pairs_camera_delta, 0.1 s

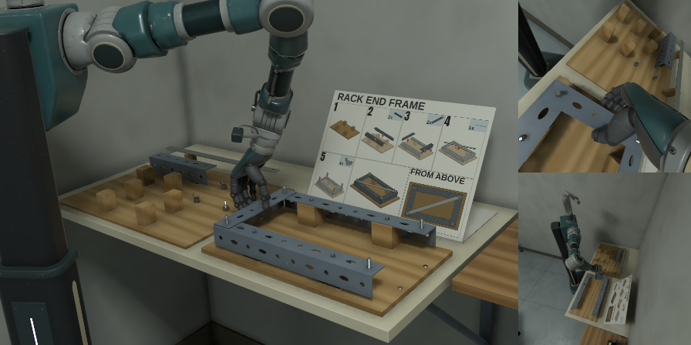R -13 76 1476, 23 97 8, -72 11 69, 55, tips 15 10 124, 21 80 126, 4 80 125, -12 81 121, -28 82 109. Base. Camera 633, -7 -94 -34

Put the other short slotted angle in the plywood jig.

position x=-1 y=-1 z=+0 grip=-2 thumb thumb_x=+0 thumb_y=+3 thumb_z=+0 index index_x=+0 index_y=+1 index_z=+0 middle middle_x=+0 middle_y=+1 middle_z=+0 ring ring_x=+0 ring_y=+0 ring_z=+0 little little_x=+0 little_y=+1 little_z=+0 | base forward=+0 left=+0 turn_left=+0.0
